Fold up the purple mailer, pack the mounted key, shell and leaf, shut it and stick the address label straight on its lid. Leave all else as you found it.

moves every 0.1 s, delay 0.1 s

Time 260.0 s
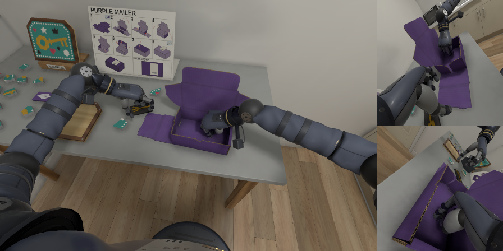C555 R520648345504598517403499526000t512542620i524544623m506552625r490542560l479540554e603589283 L454633358520598494403519487043t516496624i516420611m506457574r490460566l479461560e395604289

L499536504504525502500t501488489i500502499
Ri504508503 L500527502502517501500t500490500i501509497m500500498r500500498l500499498
L501510501501507501500t499503501i500500499m500499500r500500499l500499500
Lt499500496i500499500
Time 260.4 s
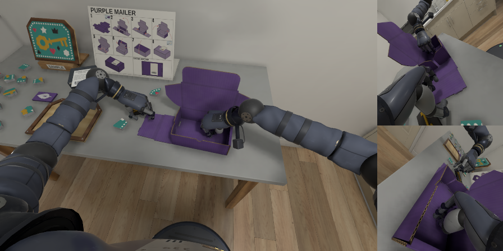C555 R520648344504598517403499526000t512542620i524544623m506552625r490542560l479540554e603589283 L452646360516599496404516521029t517484613i516423609m506457574r490460566l479461560e402604295

L500500500t500502492i500496500m500500501r500500501l500500501
Lt500499495i500499500
Lt500500497
Rt501500500
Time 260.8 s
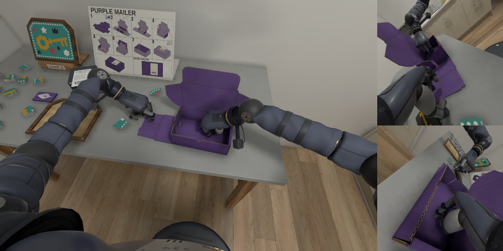C555 R520648345504598517403499526000t512542620i524544623m506552625r490542560l479540554e603589283 L453646360515599496404516522030t516484607i516423607m506456574r490460566l478461560e403604296

hold
Lt500500499
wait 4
L504510501
L507519500
L507518500
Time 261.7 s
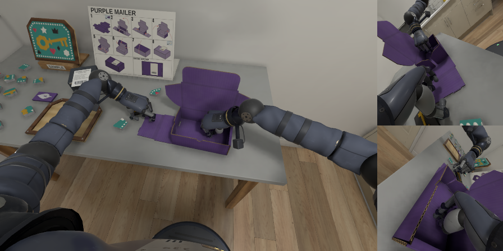C555 R520648345504598517403499526000t512542620i524544623m506552625r490542560l479540554e603589283 L454650360515599496404516522029t516484607i516423607m506456574r490460566l478461560e404605296

L504511500
L502505500
Rt501499500 L502503500
L504503499
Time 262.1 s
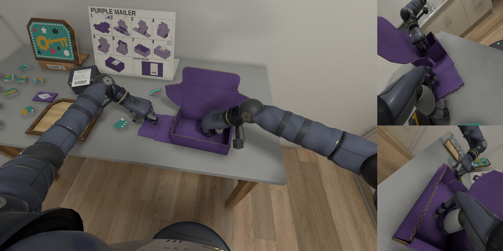C555 R520649345504598517403499526000t512542620i524544623m506552625r490542560l479540554e603589283 L455653360515599497404515522029t516484607i516423607m506456574r490460566l478461560e405606296

L507502499
L509502498
L509502498
hold
